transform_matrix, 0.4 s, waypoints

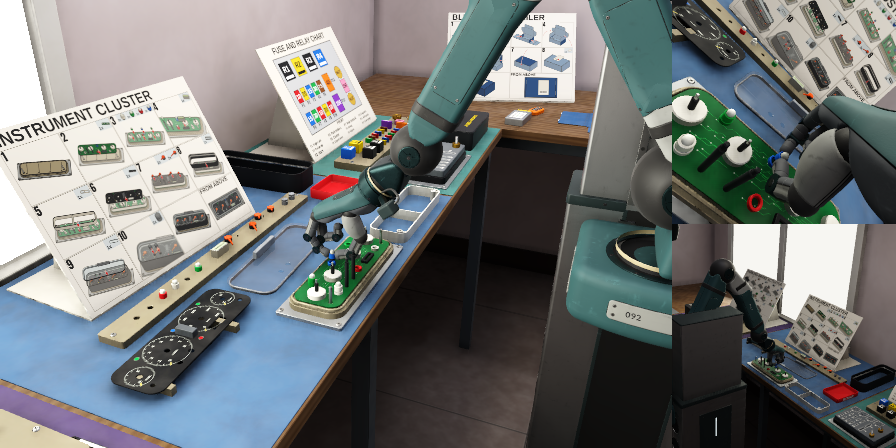R 87 -470 31, 0 -7 -100, 3 -100 7, 1, tips 18 35 106, 18 57 108, 7 45 63. Base. Camera 882 -98 514, -82 -38 -43, -41 91 -1
matrix: 1.000 0.027 0.000 0.087 0.027 -0.997 -0.071 -0.470 -0.001 0.071 -0.997 0.031; gripper: 0.001; thumb: 0.018 0.035 0.106; index: 0.018 0.057 0.108; middle: 0.007 0.045 0.063
base: 0.000 0.000 0.000

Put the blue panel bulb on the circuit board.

matrix: 1.000 0.028 0.002 0.086 0.028 -0.997 -0.070 -0.470 0.000 0.070 -0.998 0.023; gripper: 0.000; thumb: 0.018 0.039 0.104; index: 0.019 0.051 0.105
base: 0.000 0.000 0.001
